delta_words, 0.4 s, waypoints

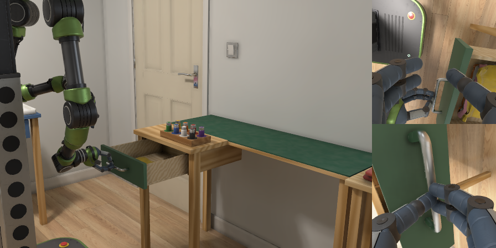R -349 631 1762, 64 56 53, -45 83 -34, 0, tips 0 -5 144, 12 3 146, -12 3 146. L -473 475 1888, 1 100 0, 72 0 69, 29, tips 0 24 146, 12 -22 147, -12 -22 147. Base. Camera 1337, 0 24 97, 100 0 0

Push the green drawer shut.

R right 25 away 20 tipaway 0 open 1t500501500i500497500m500497500 L right 0 open 1t500501500i500500500m500500500 B500500500
